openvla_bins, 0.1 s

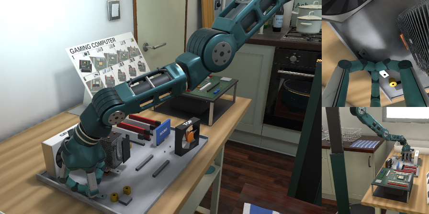R -178 210 696, 0 91 40, 100 0 0, 0, tips 0 -8 136, 7 4 136, -6 4 136. Base. Camera 488, 0 -91 -41

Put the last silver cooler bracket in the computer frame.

128 127 128 128 128 128 0 128 128 128 128 128 128 127 128 129 128 128 128
